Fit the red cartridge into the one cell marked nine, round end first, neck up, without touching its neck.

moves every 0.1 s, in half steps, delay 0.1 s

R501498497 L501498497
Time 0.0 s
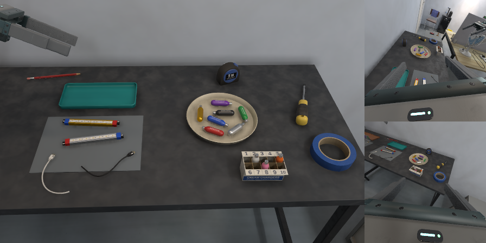C546 R599605314468555577593501538128e599602187 L439605416590543499518460410128e350629356

L509500496
L523502494
L547510495502504503500
L574518492506508508493
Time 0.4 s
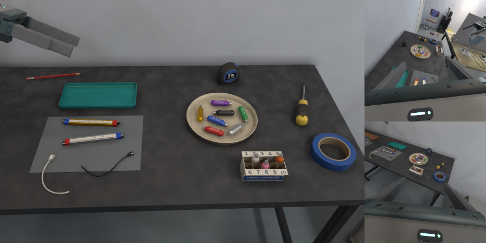C546 R600605314468555577593501538128e599602187 L441606416590543499518460410128e351629356

L601526490512516514500
L620534489516522520500
L623536490518524524483
L613536489518524524500
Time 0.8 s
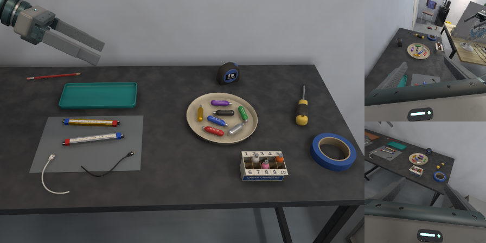C546 R600605314468555577593501538128e599602187 L457610415586550493512466407107e353623362

R498498497 L599534489516522523500e549434563
L590534490516520520479
L587534493515520519500e592496554
L588536491516522520500e620530550
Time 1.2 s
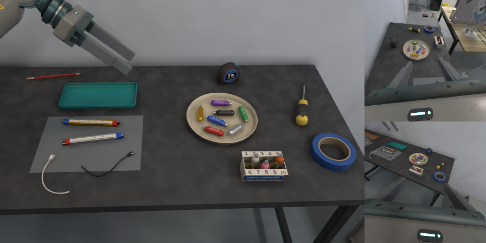C546 R599605314468555577593501538128e599602187 L474616414578562488504476403083e360612373

L597542490517524522479e645544547
L610550489519528525500e662534548
L621560486523530530477e669520543
L624568484525534534500
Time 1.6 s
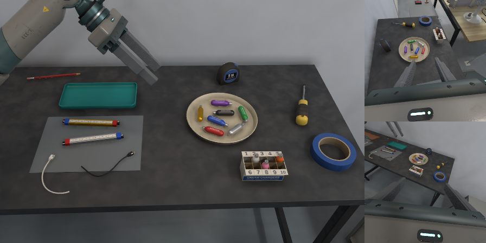C546 R599605314468555577593501538128e599602187 L489624413567572484493484401047e380617380

L620576485526536535488
L611584486527538537500
L599592486527538537500
L584596489525534534500
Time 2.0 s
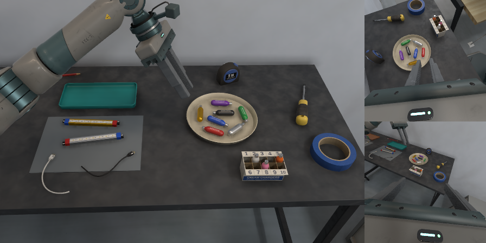C546 R600605314468555577593501538128e599602187 L509637411548586482474494403027e407617386

L567594489521526527500
L548586492514516517500
L530572492
L518556495
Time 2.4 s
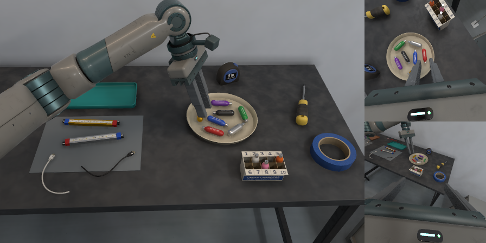C546 R600605314468555577593501538128e599602187 L520652410532594486461499408027e425617385

L509538496
hold
hold
hold
